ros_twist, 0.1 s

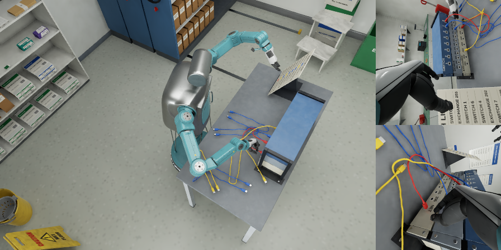R 528 -204 922, 54 -17 -83, 30 95 0, 0, tips 15 36 124, 16 57 126, 6 44 74. L 539 326 1181, 50 27 -82, -48 88 0, 46, tips 15 -5 124, 15 -88 126, 6 -44 74. Base. Camera 455 -1017 2526, -22 47 -85, 95 30 -9

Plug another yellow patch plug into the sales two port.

right_twist: {linear: {x: 0.029, y: -0.004, z: -0.174}, angular: {x: 0.00, y: 0.00, z: 0.00}}
right_gripper: {position: 0.000}
right_thumb: {thumb_x: 0.000, thumb_y: 0.000, thumb_z: 0.000}
right_index: {index_x: 0.000, index_y: 0.000, index_z: 0.000}
right_middle: {middle_x: 0.000, middle_y: 0.000, middle_z: 0.000}
left_twist: {linear: {x: 0.000, y: 0.000, z: 0.000}, angular: {x: 0.00, y: 0.00, z: 0.00}}
left_gripper: {position: 0.046}
left_thumb: {thumb_x: 0.000, thumb_y: 0.000, thumb_z: 0.000}
left_index: {index_x: 0.000, index_y: 0.000, index_z: 0.000}
left_middle: {middle_x: 0.000, middle_y: 0.000, middle_z: 0.000}
cmd_vel: {linear: {x: 0.000, y: 0.000}, angular: {z: 0.00}}
